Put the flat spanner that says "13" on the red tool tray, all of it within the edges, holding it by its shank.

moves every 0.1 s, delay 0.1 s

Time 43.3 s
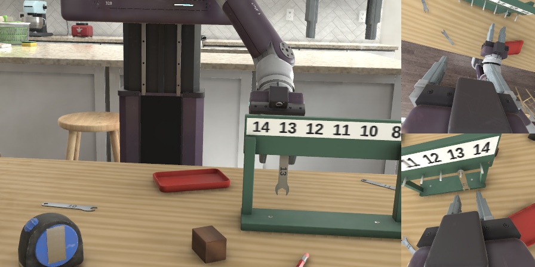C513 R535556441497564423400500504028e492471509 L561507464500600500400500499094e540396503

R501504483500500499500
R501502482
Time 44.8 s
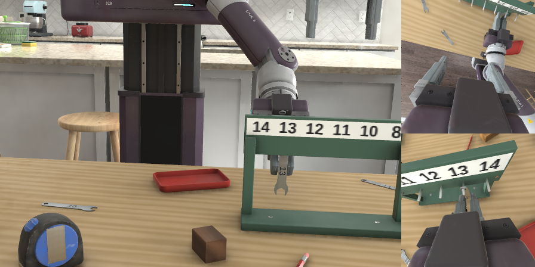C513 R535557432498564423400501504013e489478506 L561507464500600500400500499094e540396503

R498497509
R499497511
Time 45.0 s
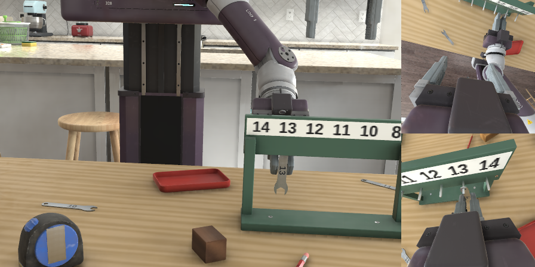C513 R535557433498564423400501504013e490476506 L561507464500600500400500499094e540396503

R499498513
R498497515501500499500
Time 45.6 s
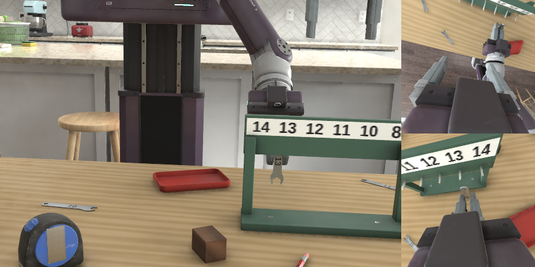C513 R533555442501571430400503502013e491461506 L561507464500600500400500499094e540396503

R480494517520502497500
R481496515520503497500
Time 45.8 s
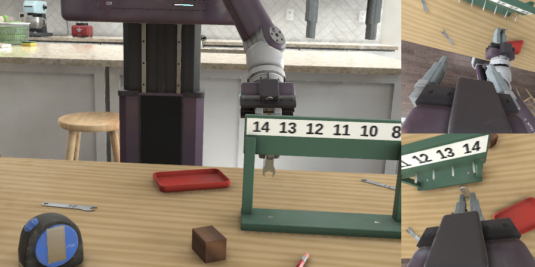C513 R530554446502580440400505503013e490453504 L561507464500600500400500499094e540396503

R481498513520505497500
R482498512520506497500
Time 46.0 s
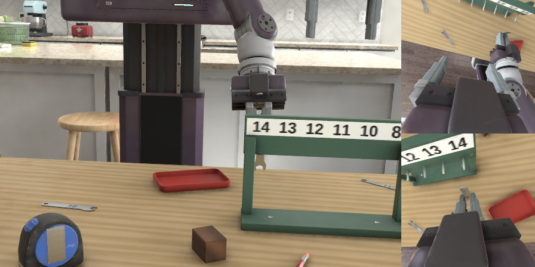C513 R526554449503587452400507507013e488448501 L561507464500600500400500499094e540396503

R482499511519506497500
R483499510518507496500
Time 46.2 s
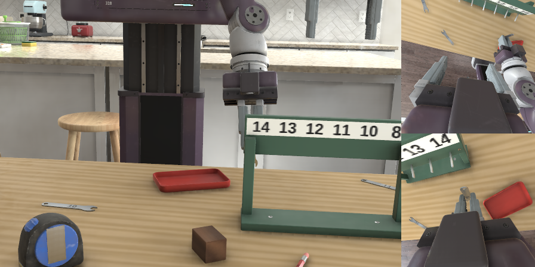C513 R522553452504593464401508512013e486445498 L561507464500600500400500499094e540396503

R483500509518508496500
R484500508518509496500
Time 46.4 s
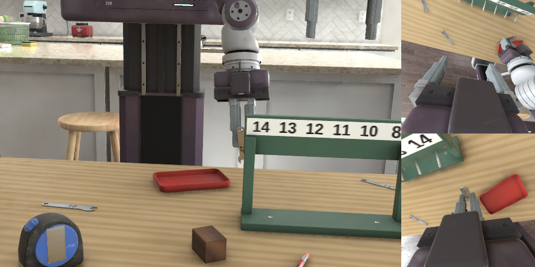C513 R520554453505596473402509517013e484443496 L561507464500600500400500499094e540396503

R484501508517509495500
R485501508517510495500
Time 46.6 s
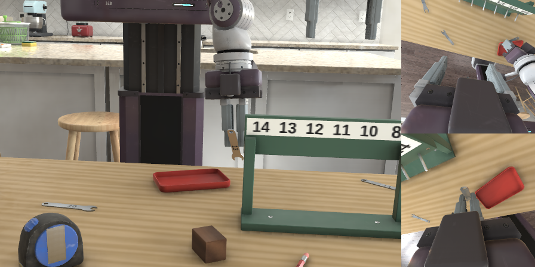C513 R516554456507599488404510526013e480442491 L561507464500600500400500499094e540396503

R485502508517510495500
R486502508516510494500
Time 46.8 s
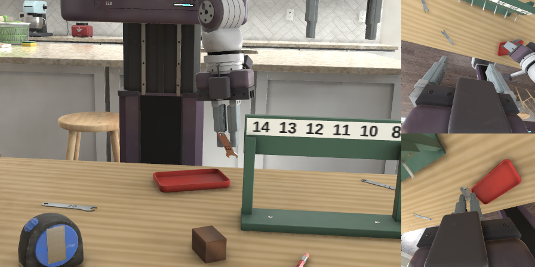C513 R513554457510599496406511532013e478442489 L561507464500600500400500499094e540396503

R486503508516511494500
R486503507516512494500
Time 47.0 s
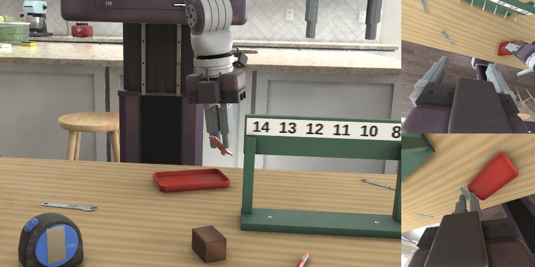C513 R510555459516598509410510542013e473443485 L561507464500600500400500499094e540396503

R486504507515512494500
R486505508515511494500
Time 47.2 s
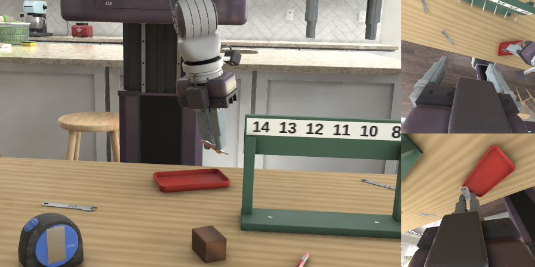C513 R508556460520597516413509549013e472444483 L561507464500600500400500499094e540396503

R486507508514512493500
R486508508514512493500
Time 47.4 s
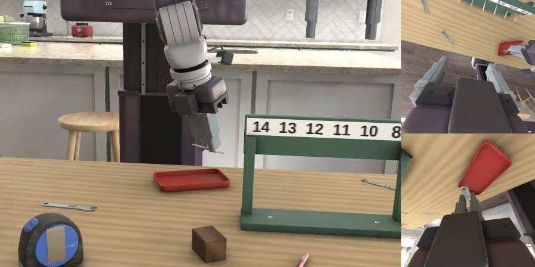C513 R504558462527592527419507559013e466448479 L561507464500600500400500499094e540396503

R487508507513512494500
R489509507512511494500
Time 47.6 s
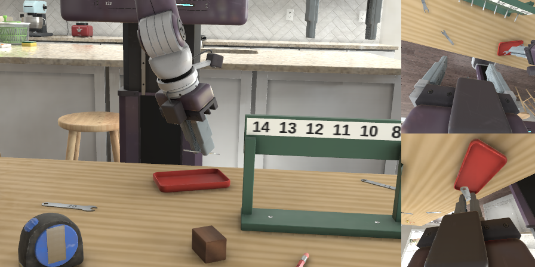C513 R502560464535588533425505566013e462451476 L561507464500600500400500499094e540396503

R491508506509509495500
R493506505506506496500
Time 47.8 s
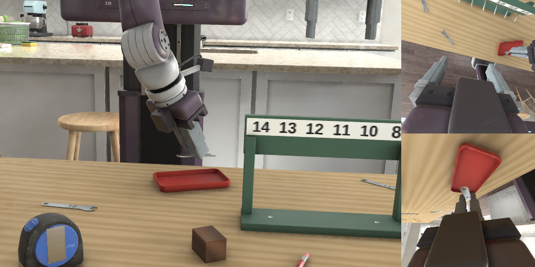C513 R500562465541583537431502572013e459455475 L561507464500600500400500499094e540396503

R496503503503503498500
hold
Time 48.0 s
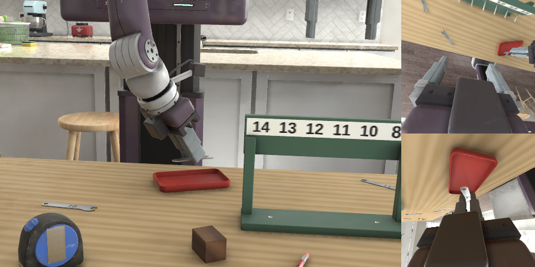C513 R499563466545581538434502575013e458456474 L561507464500600500400500499094e540396503

hold
R498499501500500500500
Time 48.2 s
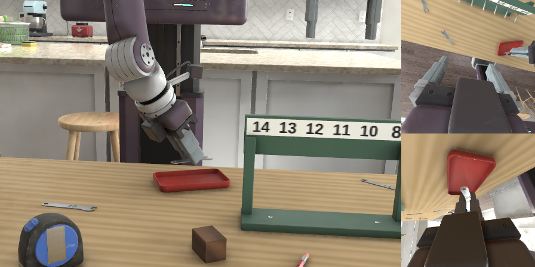C513 R499563466545581538434501575013e458456474 L561507464500600500400500499094e540396503

hold
hold
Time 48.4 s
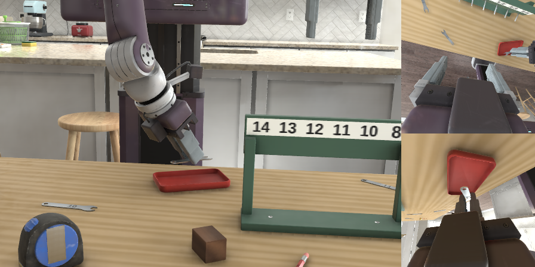C513 R498563466545581538434501575013e457456474 L561507464500600500400500499094e540396503

R500506500
R500512500
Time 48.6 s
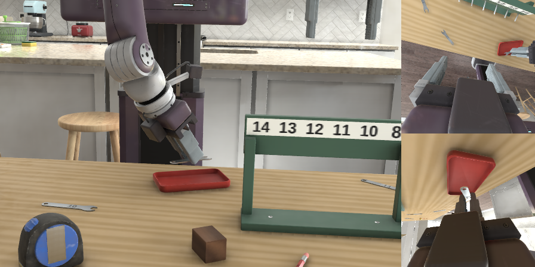C513 R498564466545581538434501575013e458458474 L561507464500600500400500499094e540396503

R499516501
R499515500
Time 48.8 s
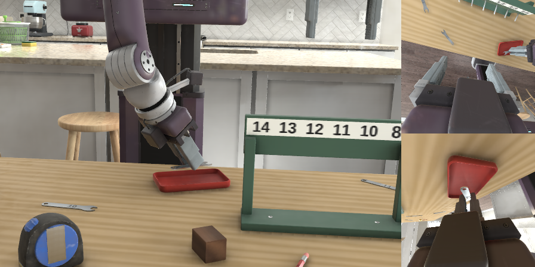C513 R499568466545581539434501575013e457461474 L561507464500600500400500499094e540396503

R499512500
R499508501
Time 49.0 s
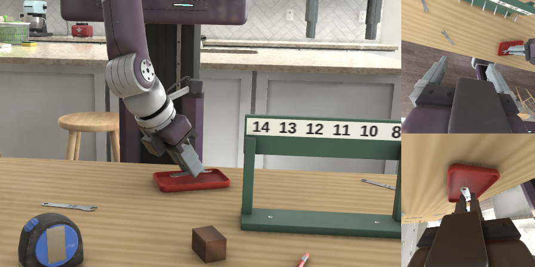C513 R499570466545580539434501575013e457463474 L561507464500600500400500499094e540396503

R499504501
hold
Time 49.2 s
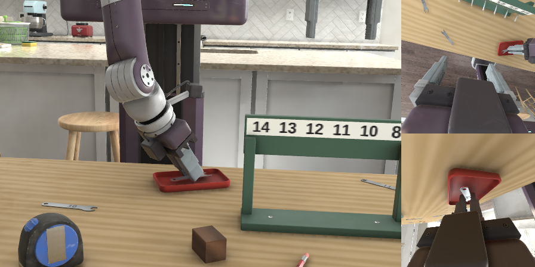C513 R498572466545581539434501575013e457465474 L561507464500600500400500499094e540396503

hold
hold
R499499502500500501519
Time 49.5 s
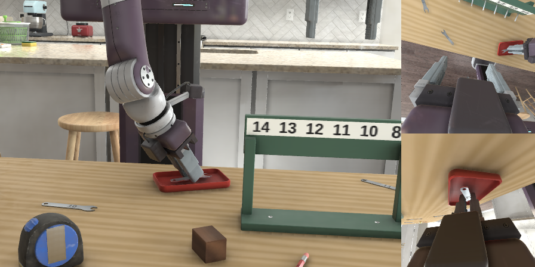C513 R499572466545581538434501575013e457466474 L561507464500600500400500499094e540396503

R499498502
R499491501
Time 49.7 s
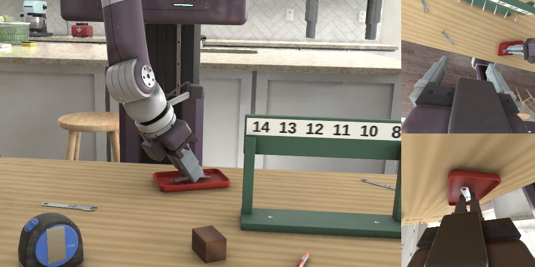C513 R499572466544581538434500575032e458465474 L561507464500600500400500499094e540396503

R498482501499500500521
R496472504
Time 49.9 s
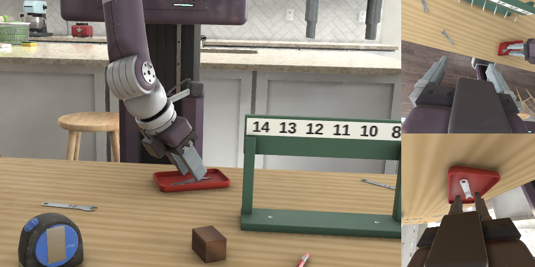C513 R498570466544581538434501575046e458464474 L561507464500600500400500499094e540396503

R495465506500500500520
R491464509
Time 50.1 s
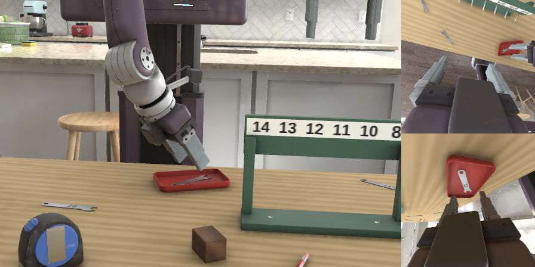C513 R498561467545581537434501575073e457453474 L561507464500600500400500499094e540396503

R489467511501500500521
R489473511
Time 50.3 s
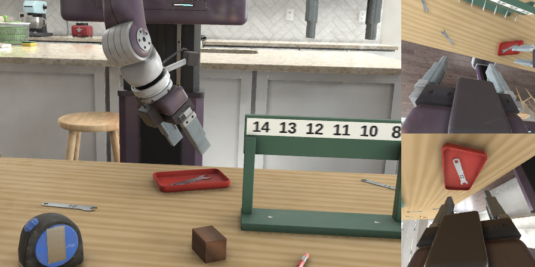C513 R496556468545581537435501576087e457449474 L561507464500600500400500499094e540396503

R491480509
R495490506
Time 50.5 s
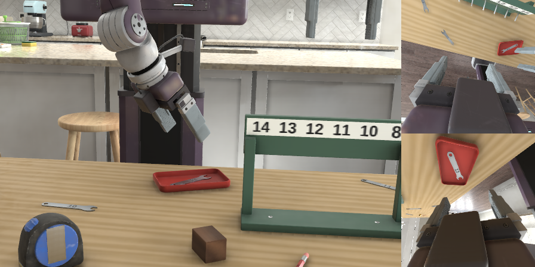C513 R494550471545581537435501576094e455441475 L561507464500600500400500499094e540396503

R498496503
hold
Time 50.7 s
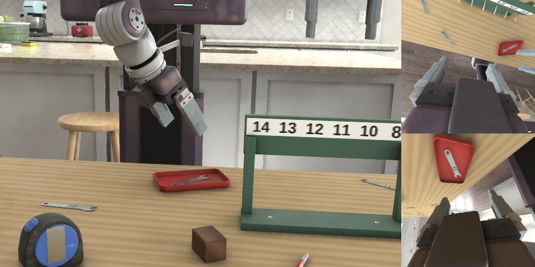C513 R494549471545581538435501576094e455440476 L561507464500600500400500499094e540396503

hold
hold
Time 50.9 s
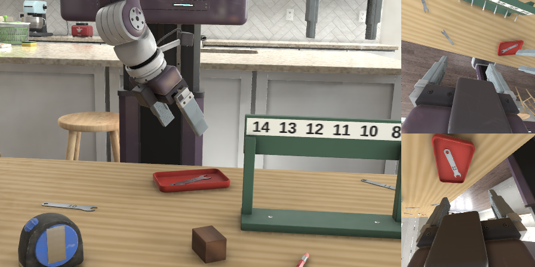C513 R494549471545581538434501576094e455440476 L561507463500600500400500499094e540396503

hold
hold
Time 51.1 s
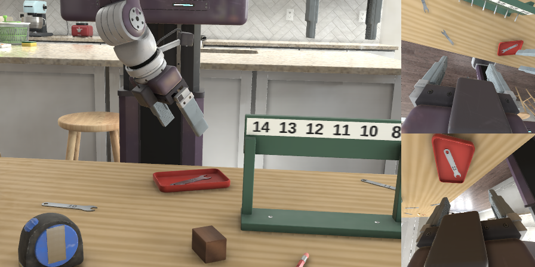C513 R494549471545581538434501575094e455440476 L561507464500600500400500499094e540396503

hold
hold
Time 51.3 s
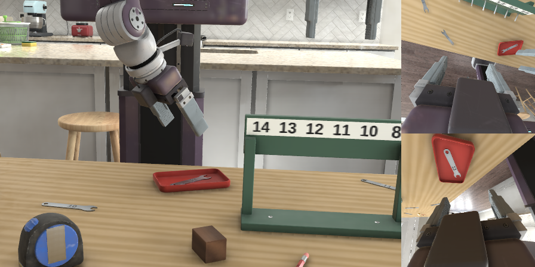C513 R494549471545581538434501575094e455440476 L561507464500600500400500499094e540396503

hold
hold
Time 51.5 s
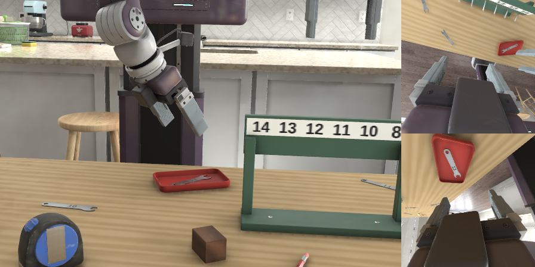C513 R494549471545581538434501575094e455440476 L561507464500600500400500499094e540396503

done
